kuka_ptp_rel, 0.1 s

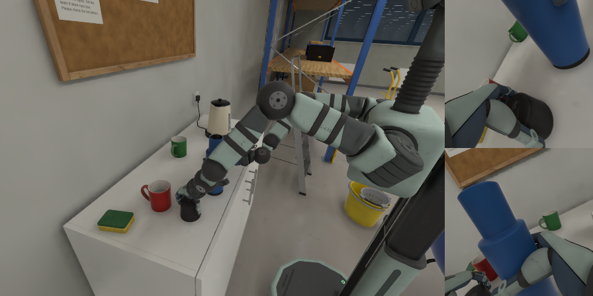R joints 94 -10 45 78 -11 47 25, 566 223 129, 25 93 -26, 97 -26 0, 81, tips 13 -13 102, 18 92 103, 3 92 104, -11 93 101. L joints 118 15 -28 90 -38 7 -25, 553 371 44, 0 -1 -100, -98 20 0, 74, tips 12 9 104, 18 -77 105, 4 -77 106, -10 -73 102. Torso joints 775. Camera 174 779 589, 47 -74 -49, -83 -56 5

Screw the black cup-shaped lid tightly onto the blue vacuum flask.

L: PTP_REL {A1 -0.13, A2 0.03, A3 0.07, A4 -0.15, A5 0.04, A6 -0.01, A7 0.04}
L: GRIP(58.5)
